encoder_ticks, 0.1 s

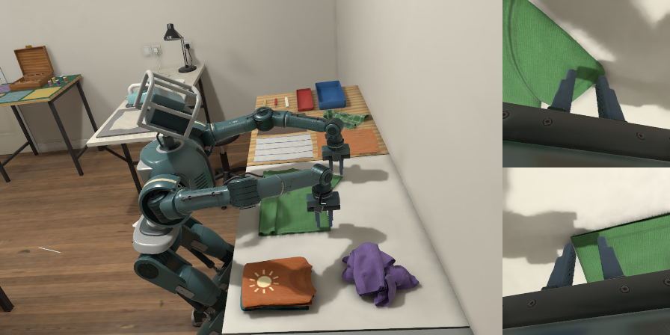R joints 109 20 -122 71 -63 72 -48, 561 -130 30, 1 1 -100, -100 -1 -1, 31. L joints 98 15 -110 40 109 -85 -66, 636 192 35, 0 0 -100, 100 2 0, 28. Torso joints 253. Base. Camera 519 -1228 950, -14 85 -51, 99 8 -14
3291,2270,659,2861,1326,2872,1504,31,3165,2220,794,2504,3290,1086,1292,28,253,0,0,2048

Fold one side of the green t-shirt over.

3288,2268,651,2861,1327,2862,1503,31,3150,2212,796,2487,3284,1097,1285,28,253,0,0,2048
